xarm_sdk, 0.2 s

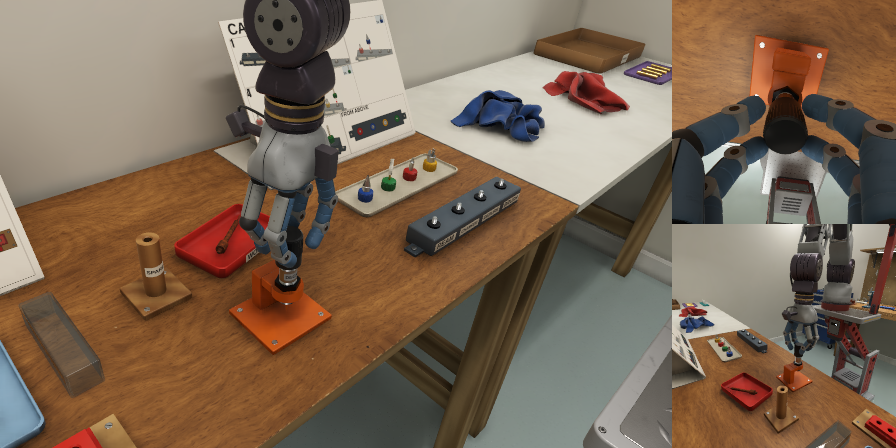R 644 193 135, 1 0 -100, 20 -98 0, 27, tips 18 -21 147, 18 22 147, -18 21 147, -18 -21 147. Camera 272 513 500, 56 -60 -57, -69 -72 8
arm.set_servo_cartesian([644.2, 193.1, 135.2, -179.9, -0.6, 11.3])
arm.set_gripper_position(180)
arm.move_thumb(18.3, -21.1, 146.9)
arm.move_index(18.4, 21.6, 146.8)
arm.move_middle(-18.4, 21.5, 146.7)
arm.move_ring(-18.4, -21.3, 146.7)

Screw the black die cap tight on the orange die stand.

arm.set_servo_cartesian([644.2, 193.2, 135.2, -179.9, -0.6, 39.8])
arm.set_gripper_position(181)
arm.move_thumb(18.3, -21.0, 147.0)
arm.move_index(18.4, 21.3, 146.7)
arm.move_middle(-18.4, 21.8, 146.5)
arm.move_ring(-18.4, -21.8, 146.8)
